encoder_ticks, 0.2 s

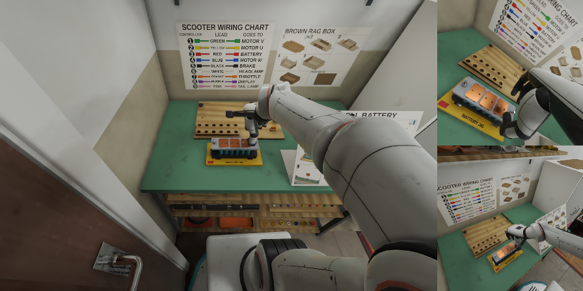R joints 2 -18 130 -11 36 -6, 515 4 128, 0 0 -100, 100 -6 0, 32, tips 22 29 159, 22 103 160, 9 62 105, -14 59 92, -31 56 84. Torso joints 371. Base. Camera 19 152 635, 66 -3 -75, -5 -100 0
2068,1843,3533,1922,2454,1977,32,22,29,159,22,103,160,9,62,105,-14,59,92,-31,56,84,371,0,0,2048

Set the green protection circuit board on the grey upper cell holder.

2068,1842,3532,1922,2456,1976,32,22,30,159,22,103,159,9,62,105,-14,58,92,-30,55,84,371,0,0,2048
